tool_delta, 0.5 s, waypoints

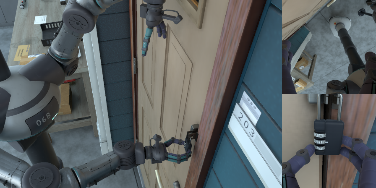R 125 631 426, 99 -1 10, 10 -14 -98, 29, tips 0 -22 95, 8 20 97, -8 17 97. L 32 392 594, 0 100 0, -51 0 -86, 83, tips 0 50 96, 8 -49 97, -8 -49 97. Camera 2064, 0 70 72, 100 0 0

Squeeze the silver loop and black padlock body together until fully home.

R501500442500500500537t500480501i500519500m500521500 L500500500
